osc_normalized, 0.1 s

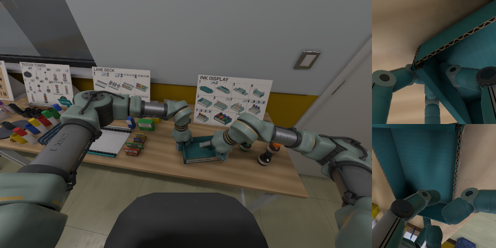R 442 -114 932, 31 29 -90, -89 43 -16, 9, tips 0 0 147, 16 9 108, -16 9 108. L 500 21 866, 0 0 -100, 11 -99 0, 4, tips 0 13 143, 4 -7 139, -6 -6 140. Base. Head 0 44. Camera 109 -1 1414, 72 0 -70, 0 -100 0

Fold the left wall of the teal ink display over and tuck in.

[-0.019, 0.150, 0.013, 0.000, 0.000, 0.000, 0.87, 0.000, 0.000, 0.000, 0.000, 0.000, 0.000, 0.000, 0.000, 0.000, 0.000, 0.000, 0.000, 0.000, 0.000, 0.000, 1.00, 0.000, 0.031, 0.025, 0.032, -0.025, 0.037, -0.031, -0.025, 0.037, 0.000, 0.000, 0.000, 0.000, 0.000]
